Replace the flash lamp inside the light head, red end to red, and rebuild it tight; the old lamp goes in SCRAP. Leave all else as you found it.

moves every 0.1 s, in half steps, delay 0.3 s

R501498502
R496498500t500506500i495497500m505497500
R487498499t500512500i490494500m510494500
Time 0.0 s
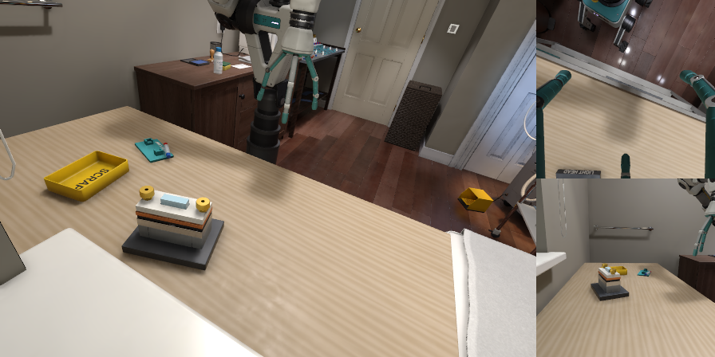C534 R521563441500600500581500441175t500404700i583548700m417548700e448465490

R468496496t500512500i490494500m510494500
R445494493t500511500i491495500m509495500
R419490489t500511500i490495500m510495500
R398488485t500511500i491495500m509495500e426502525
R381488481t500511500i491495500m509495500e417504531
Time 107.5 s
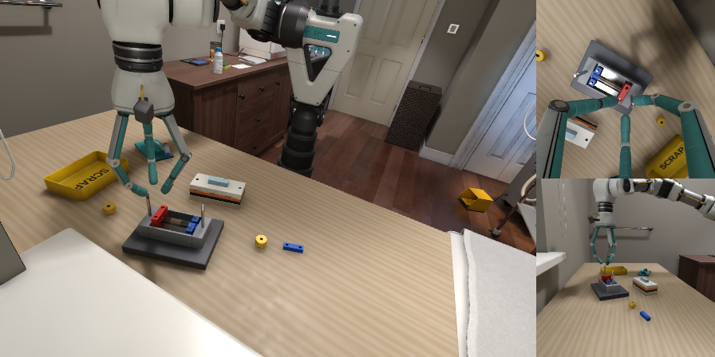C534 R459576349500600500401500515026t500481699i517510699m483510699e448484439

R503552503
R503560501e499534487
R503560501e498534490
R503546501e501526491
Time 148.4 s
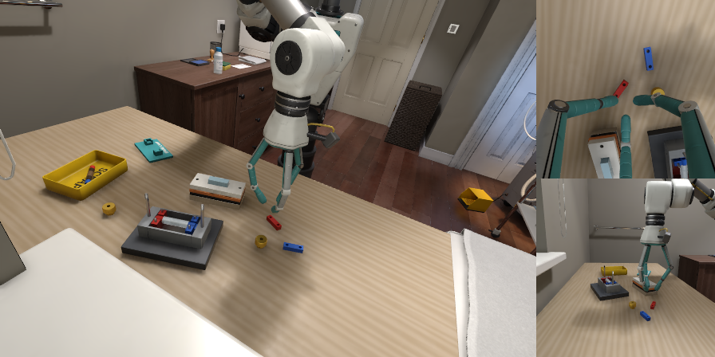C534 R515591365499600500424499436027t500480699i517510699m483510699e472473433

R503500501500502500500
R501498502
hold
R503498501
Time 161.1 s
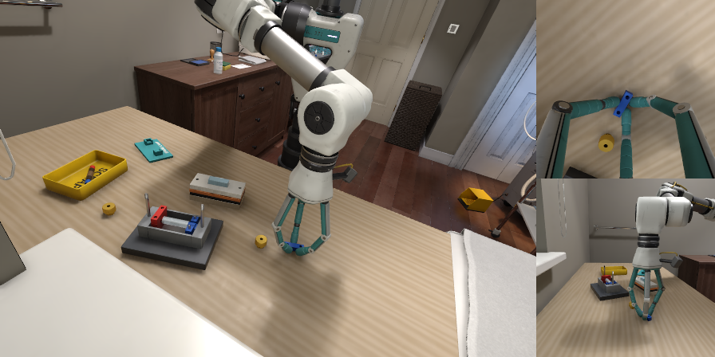C534 R527604348500600500487500401012t500484700i510506699m493506700e478504421

R451432501500436500500m508490495e461474516
R429420502500422500500
R412416502500416500500
R399416502500414500500
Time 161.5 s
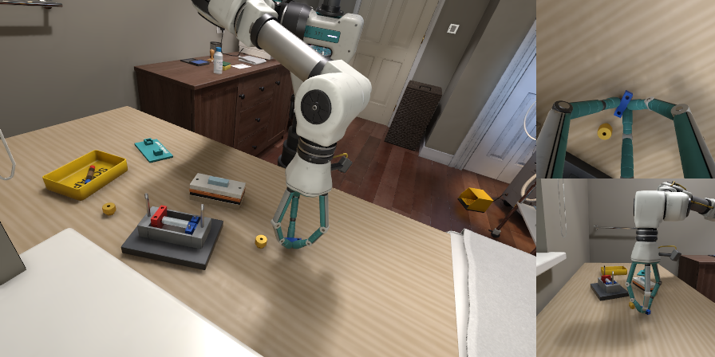C534 R525599348500600500505500400007t500485699i506505698m497505699e476502422

R392420502501412502500e436480534
R386426503501412502500i494493497m507489496e442482531
R383432502501412502500e446484532
R381438500500412500500
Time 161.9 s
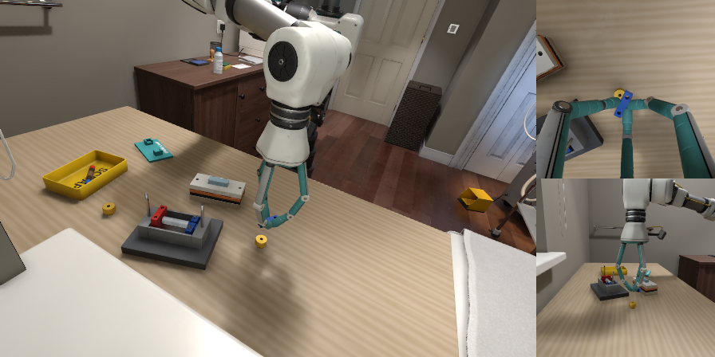C534 R510586347501600500548500412007t500485699i506505698m497505699e466497426

R385452501500412500500
R394468501500416500500
R416488503501428502500
R445506504501444502500i495493497m506488495
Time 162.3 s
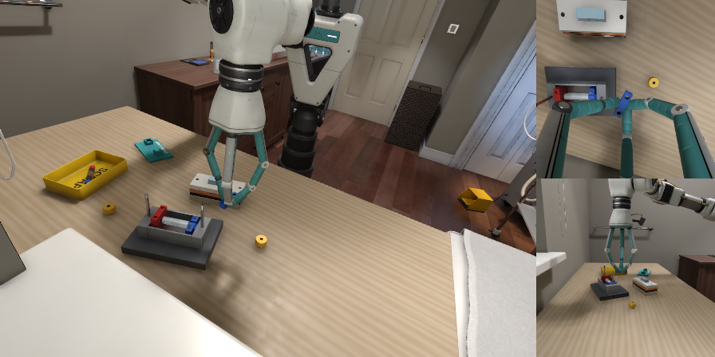C534 R491576347500600500584500445007t500485699i506505698m496505699e455494431

R473512503501464502500
R489510500
R498504501e505502496
hold
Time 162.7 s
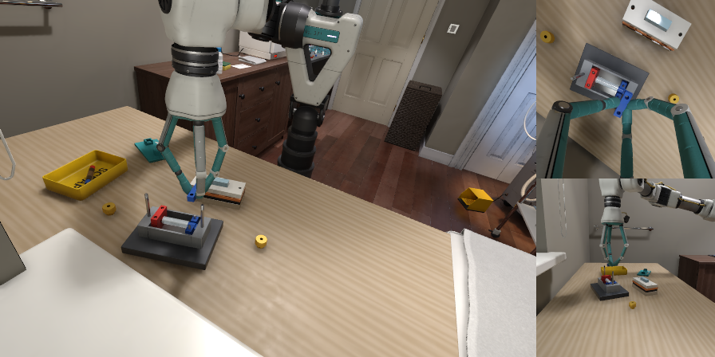C534 R478574347500600500598500481007t500484699i506504698m496505699e449496434

hold
hold
R504504500498502501500i496494498m505488496
R504514498498506501500
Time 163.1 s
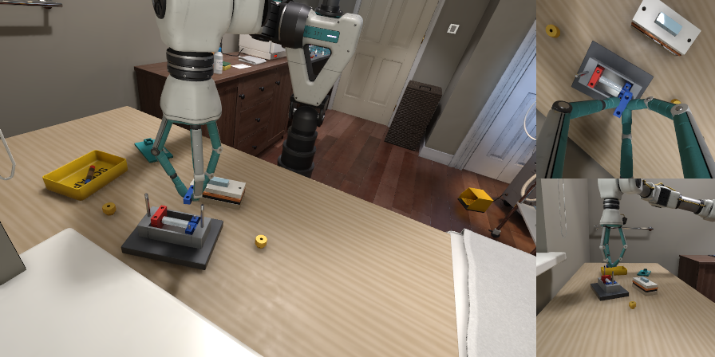C534 R477575347500600501599500486007t500484699i506504698m496504699e448497434

R504532500498506501500
R504548500
R504556500
R503554501
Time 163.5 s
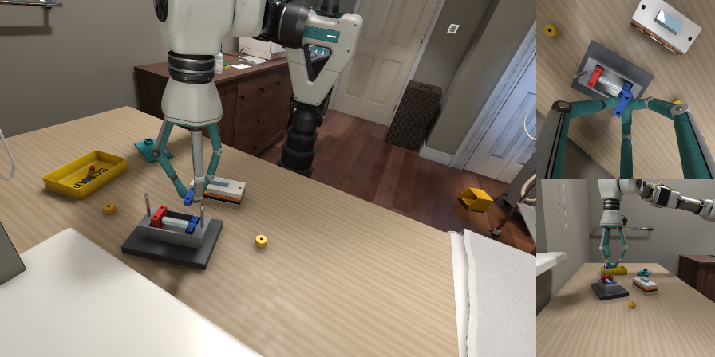C534 R477577346500600500599500484007t500484699i506504698m496504699e448497434

R503544501
R503536503
R503526501e503512497
R503520501t500512496i497493498
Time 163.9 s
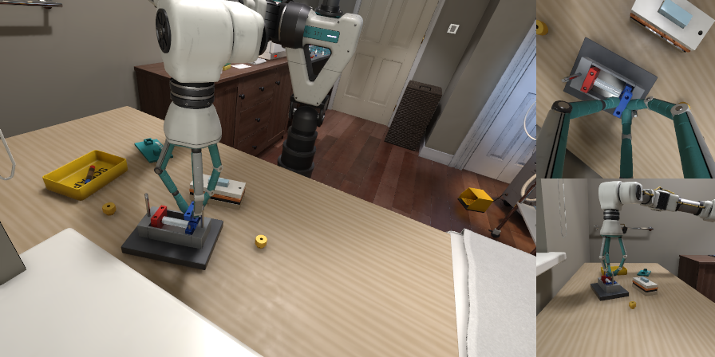C534 R477586346500600500599500483007t500484699i506504698m496504699e448501434

R503512501
hold
hold
hold
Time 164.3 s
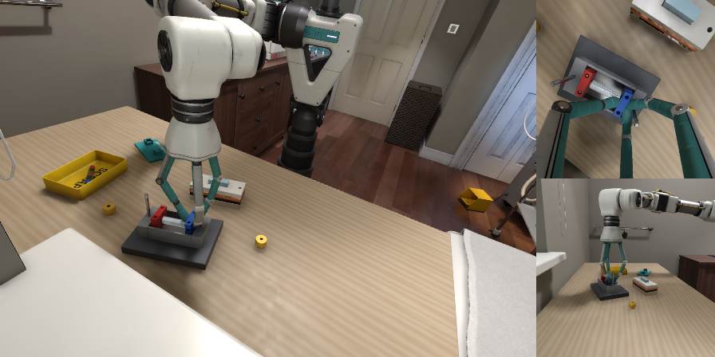C534 R477590346500600500599500483007t500484699i507504698m496504699e448504433

hold
Rt500506498i499497499m503494498
Rt500501500i499500500m500500501
Rt500499500i501500500m499500500
Rt500499500i502501500m499500500
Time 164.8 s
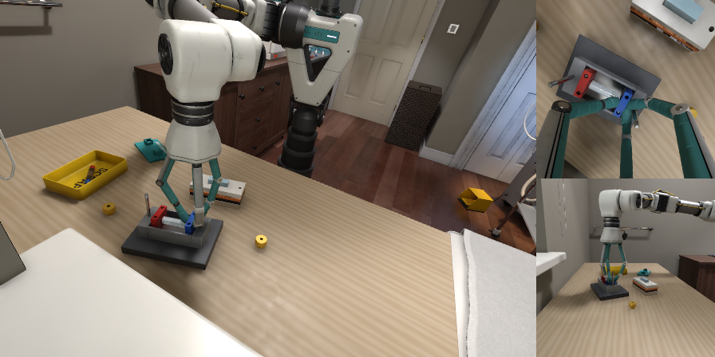C534 R477591346500600500599500483007t500484699i507504698m496504699e448504433

Rt500498500i503501500m498500499
Rt500497500i503501500m497501500
Rt500495500i507503501m489505500
Rt500497500i507503501m488505501
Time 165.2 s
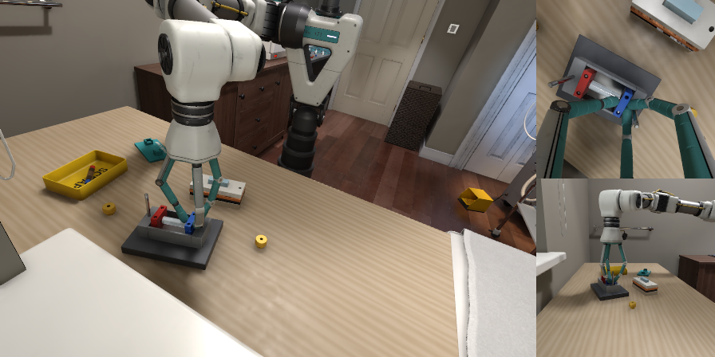C534 R477591346500600500599500483011t500482700i508505698m495505699e448504433

Rt500501500i506503501m492503500
hold
R503492501
R503484501
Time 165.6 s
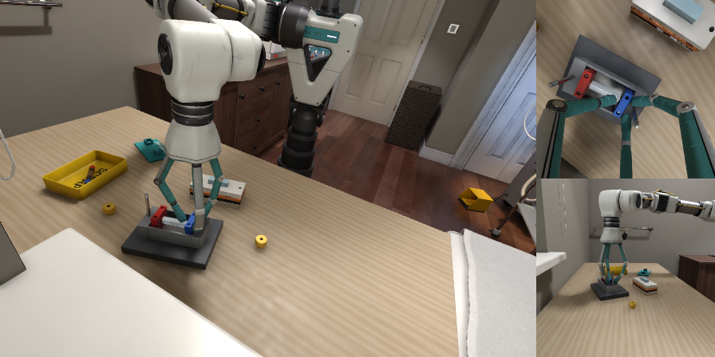C534 R477591346500600500599500483026t500477700i515508699m484510699e448504433

R503468501
R503446503
R502424506t500495499i505503500m495503500
R504406509500498500500t500489499i510506500m490505500e500458511
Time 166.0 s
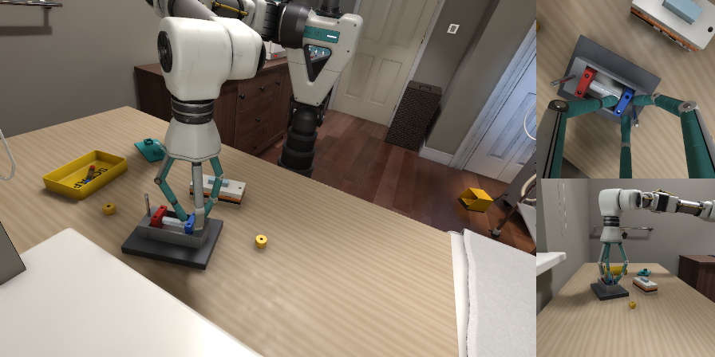C534 R477590346500600500599500483027t500480700i517509699m483510699e448504433

R506410530500488500500t500485500i514508500m486508500e484454524
R512434558500470500500t500483500i515509500m485508500e464460537
R515464587500446500500t500483500i515509500m485509500e442474553
R519490601500418500500t500483500i515509500m485509500e435492556
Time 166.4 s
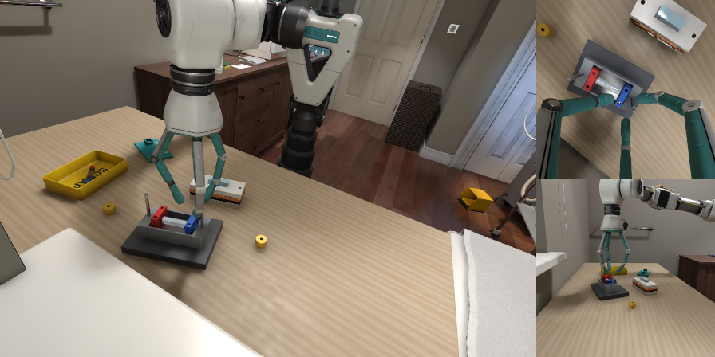C534 R477578347500600499599500484043t500471699i524514699m476514699e447499434

R519508607500398500500t500485500i514508500m486508500e432506559
R520520609503386501500e435516558
R518528605503380501500i505503500e442522553
R519534603503378501500e447524550
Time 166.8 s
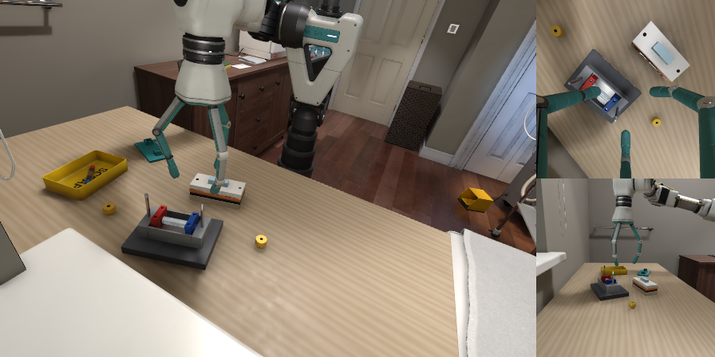C534 R479573360500600499599500516089t500449699i543525699m456525699e439493442

R518542594500380500500e452532546
R518548584500386500500e459532541
R515548565502402499500
R510542544503424501500
